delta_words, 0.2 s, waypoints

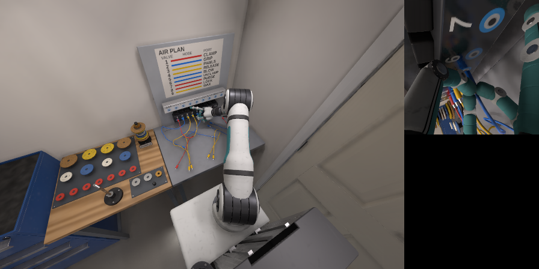R -28 734 822, -75 52 41, -12 49 -86, 4, tips 0 -5 127, 96 -32 142, 10 8 132, -10 9 132, -89 -29 145. Base. Camera 820, 0 77 64, 100 0 0

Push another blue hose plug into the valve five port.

R left 4 up 1 away 9 tipaway 0 close 4i500500500m493495495r507495495 B500500500
